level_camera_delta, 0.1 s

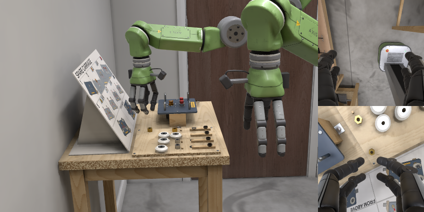R -70 425 1339, 1 100 0, -50 0 -87, 22, tips 18 -20 146, 18 19 146, -18 19 146, -18 -19 146. L 203 327 799, 0 100 0, 1 0 100, 126, tips 18 74 147, 18 -74 147, -18 -74 147, -18 74 147. Base. Camera 1336, -1 30 95, 100 5 0

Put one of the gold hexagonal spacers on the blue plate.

R498509499500500501499t500501499i500500500m500500500r500500500 L500500500 B500500500
